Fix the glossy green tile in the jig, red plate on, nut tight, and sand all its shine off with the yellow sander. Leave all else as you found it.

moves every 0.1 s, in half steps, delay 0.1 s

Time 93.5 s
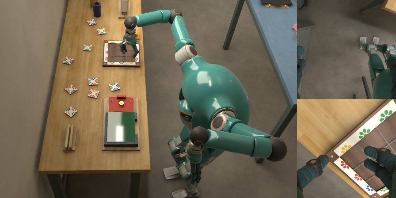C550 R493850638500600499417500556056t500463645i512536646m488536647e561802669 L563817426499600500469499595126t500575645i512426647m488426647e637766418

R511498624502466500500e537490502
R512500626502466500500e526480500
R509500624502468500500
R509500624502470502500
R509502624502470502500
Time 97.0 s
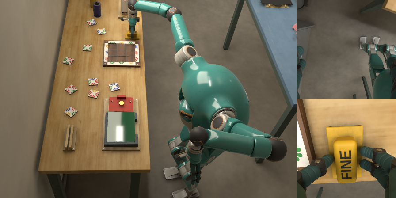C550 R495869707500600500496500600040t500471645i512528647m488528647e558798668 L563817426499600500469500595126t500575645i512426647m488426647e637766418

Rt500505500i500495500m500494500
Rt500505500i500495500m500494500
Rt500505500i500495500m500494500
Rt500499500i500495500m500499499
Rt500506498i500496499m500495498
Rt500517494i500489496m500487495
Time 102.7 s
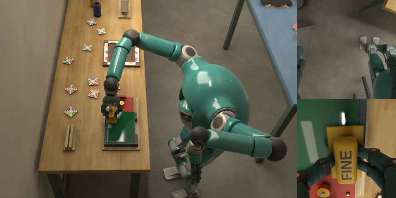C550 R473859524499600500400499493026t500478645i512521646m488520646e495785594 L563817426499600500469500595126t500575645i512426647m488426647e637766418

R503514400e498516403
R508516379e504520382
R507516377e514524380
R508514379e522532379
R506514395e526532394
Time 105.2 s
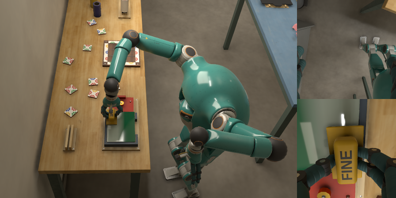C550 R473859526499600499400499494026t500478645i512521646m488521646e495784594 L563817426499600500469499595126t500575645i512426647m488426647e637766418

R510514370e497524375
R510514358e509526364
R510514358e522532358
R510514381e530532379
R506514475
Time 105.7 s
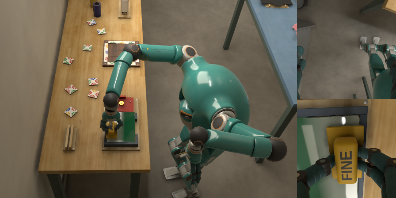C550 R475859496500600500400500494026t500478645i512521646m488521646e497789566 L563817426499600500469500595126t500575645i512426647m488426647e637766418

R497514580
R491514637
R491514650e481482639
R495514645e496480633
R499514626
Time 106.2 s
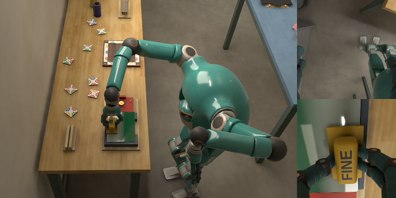C550 R474859511499600499400499493026t500478645i512521646m488521646e495786582 L563817426499600500469499595126t500575645i512426647m488426647e638766418

R515514530
R533514429
R543514373e500510380
R545514360e510512368
R547514362e520518369
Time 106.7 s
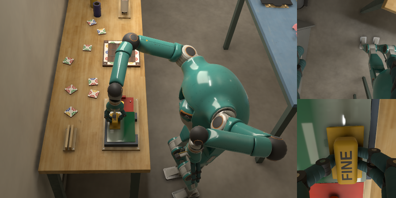C550 R479859511499600500400499493026t500478645i512521646m488521646e495784582 L563817427499600500469500595126t500575645i512426647m488426647e637766418

R545514383e525520388
R527514477
R505514576
R494514631
R493514645e486484630
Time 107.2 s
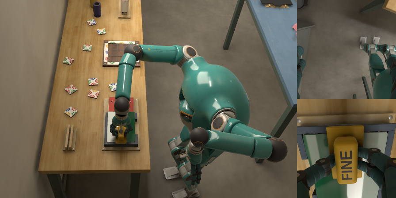C550 R487859496499600500400499493026t500478645i512521646m488521646e497785570 L563817426499600500469499595126t500575645i512426647m488426647e637766418

R494514643e498486628
R495514625e505494611
R499514531e500504522
R506514428e493512424
R509514373e495520375
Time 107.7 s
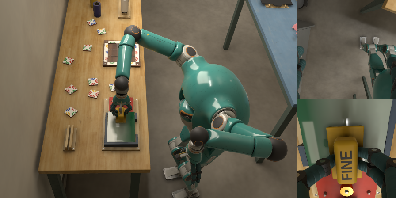C550 R486859524499600499400499493026t500478645i512521646m488521646e496781596 L563816427499600500469500595126t500575645i512426647m488426647e638766418

R510514360e505524365
R511514364e516530367
R509514385e521532387
R504514477e503512479
R497514578e483486576
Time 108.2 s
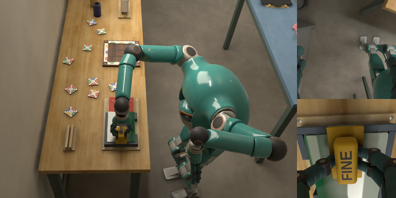C550 R488859490500600500400500494026t500478645i512521646m488521646e499786563 L563817426499600500469500595126t500575645i512426647m488426647e637766418

R492514633e477482624
R493514645e484488633
R494514643e496490633
R495514625e505494613
R501514530e499504520
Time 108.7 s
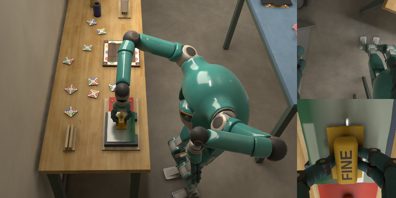C550 R486859522499600499400499493026t500478645i512521646m488521646e496781597 L563817426499600500469499595126t500575645i512426647m488426647e638766418

R506514428e493512422
R509514373e495518377
R508514361e506522367
R511514362e517526365
R510514383
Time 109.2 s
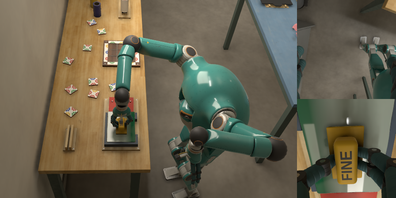C550 R487859503500600500400500494026t500478645i512521646m488521646e496783576 L563817426499600500469500595126t500575645i512426647m488426647e637766418

R504514477
R497514578
R492514633e477482624
R493514645e486484632
R494514643e497490634
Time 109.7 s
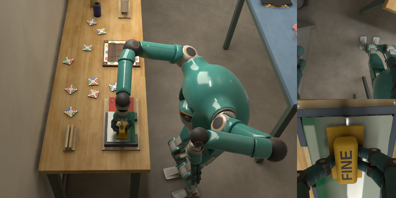C550 R488859504499600499400499493026t500478645i512521646m488521646e496783577 L563817426499600500469499595126t500575645i512426647m488426647e638766418

R497514624e505494613
R515514530e502498522
R533514431e495504426
R544514377e497510379
R546514364e508514367
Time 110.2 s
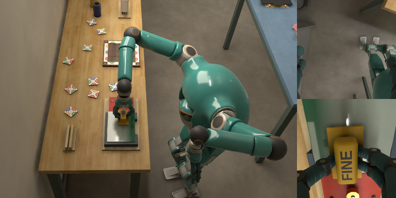C550 R490859519499600499400499493026t500478645i512521646m488521646e496781590 L563816427499600500469500595126t500575645i512426647m488426647e637766418

R548514364e518520367
R543514375e526524378
R529514422
R511514472
R503514495
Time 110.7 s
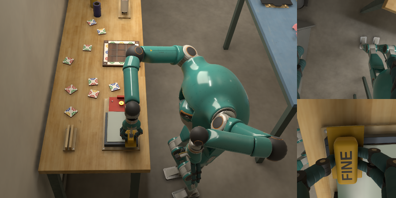C550 R501859487499600500400499494026t500478645i512521646m488521646e501784560 L563817426499600500469500595126t500575645i512426647m488426647e637766418

hold
R501514508
R498514557
R495514612
R493514645e478480630
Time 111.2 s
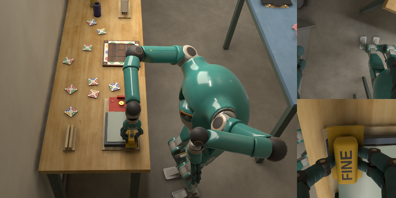C550 R501859490499600499400499493026t500478645i512521646m488521646e499783564 L563817426499600500469499595126t500575645i512426647m488426647e638766418

R491514650e489482634
R493514645e499488636
R495514625
R501514530
R506514428
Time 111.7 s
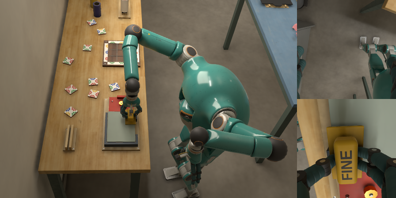C550 R499859526499600499400499493026t500478645i512521646m488521646e498778598 L563817426499600500469499595126t500575645i512426647m488426647e638766418

R508514371e494516369
R510514358e505518363
R510514360e515526365
R510514379e521528385
R504514475e504508475
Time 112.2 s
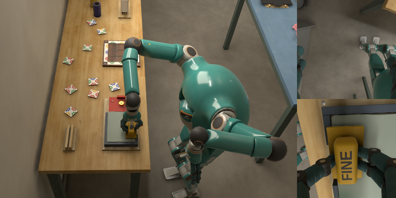C550 R501859497500600500400500494026t500478645i512521646m488521646e498781569 L563817426499600500469500595126t500575645i512426647m488426647e637766418

R497514580
R493514637i500479492
R491514650
R493514647502502498500e499490634
R495514625
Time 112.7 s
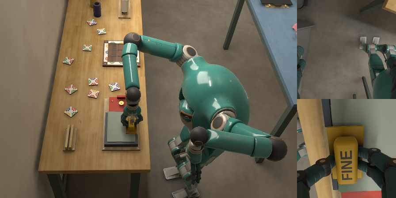C550 R500859513499600499400499493026t500478645i512521646m488521646e497780585 L563817426499600500469499595126t500575645i512426647m488426647e638766418

R501514530
R506514428
R508514371e494516369
R510514358e505518363
R510514360e517522363
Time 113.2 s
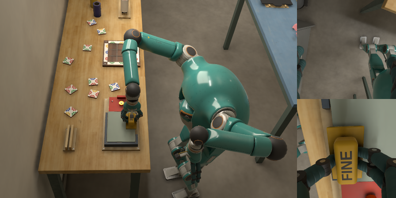C550 R500859512500600500400500494026t500478645i512521646m488521646e497780584 L563817427499600500469500595126t500575645i512426647m488426647e637766418

R510514381
R504514477
R495514580
R491514637e479482623
R491514650e489482634
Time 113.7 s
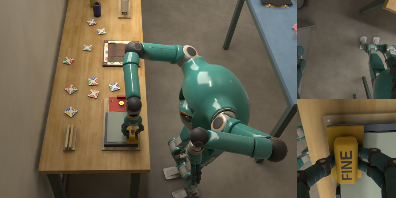C550 R502859497499600500400499494026t500478645i512521646m488521646e498781570 L563817426499600500469499595126t500575645i512426647m488426647e637766418

R495514647
R495514635
R497514588
hold
hold
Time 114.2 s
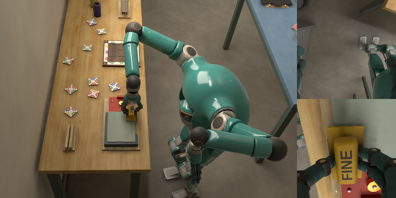C550 R500859531499600498400499494026t500478645i512521646m488521646e498778603 L563817426499600500469499595126t500575645i512426647m488426647e638766418

R501514506
R501508508
R501476508502504498500
R499436506502510498500
R498398502500516500500e526452512
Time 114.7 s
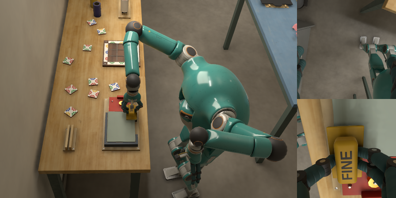C550 R500857532500600500400500495026t500478645i512521646m488521646e499778603 L563817426499600500469500595126t500575645i512426647m488426647e637766418

R497386509500518500500e532448519
R486398539500520500500e534462543
R472422572500522500500
R462458600500524500500
R459488615502524500500
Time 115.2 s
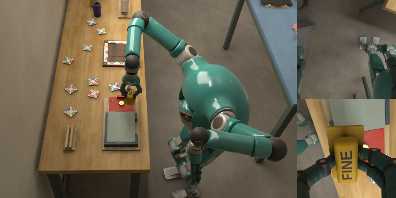C550 R497831540499600499401500512026t500478645i512521646m488521646e507767614 L563817426499600500469499595126t500575645i512426647m488426647e638766418

R458500619502524500500
R457502617502524500500e543526584
R457502617502524500500e545524573
R457500617500524500500e546526567
R464502620500526500500
